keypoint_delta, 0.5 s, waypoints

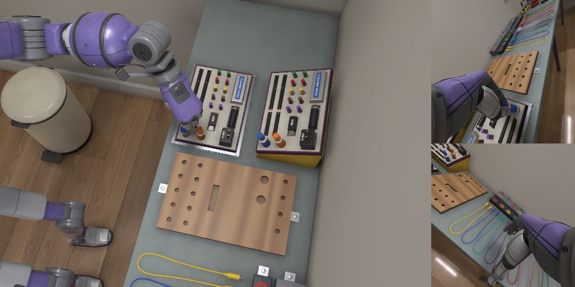R -215 785 -58, -10 99 0, 99 10 -7, 96, tips 15 -12 123, 21 106 124, 4 106 125, -13 107 122. L -84 853 398, 5 100 3, -58 0 81, 2, tips 15 -33 124, 17 -56 126, 7 -45 63, -10 -43 56. Base. Camera 914, -1 93 37, 100 2 0

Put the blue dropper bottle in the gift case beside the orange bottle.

R500500500 L500503499502501498497501505t502489497i501510497r500501500 B500500500
